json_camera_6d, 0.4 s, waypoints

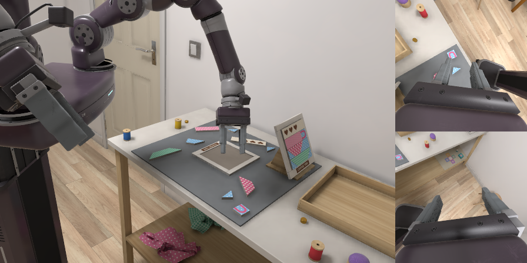R -165 5 429, 62 77 16, 23 1 -97, 94. L 103 53 915, -1 99 -12, -100 -2 -8, 45. Base. Camera 1432, 5 -90 -44
{"right": {"position": [-0.165, 0.005, 0.429], "rotation": [0.754, -0.635, 0.168, 0.229, 0.014, -0.973], "gripper": 0.094}, "left": {"position": [0.103, 0.053, 0.915], "rotation": [0.081, -0.122, -0.989, -0.997, -0.024, -0.079], "gripper": 0.045}, "base": [0.000, 0.000, 0.000]}

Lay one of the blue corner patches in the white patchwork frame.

{"right": {"position": [-0.169, 0.076, 0.464], "rotation": [0.754, -0.635, 0.168, 0.228, 0.013, -0.974], "gripper": 0.094}, "left": {"position": [0.098, 0.124, 0.950], "rotation": [0.081, -0.121, -0.989, -0.997, -0.024, -0.079], "gripper": 0.045}, "base": [0.000, 0.000, -0.001]}
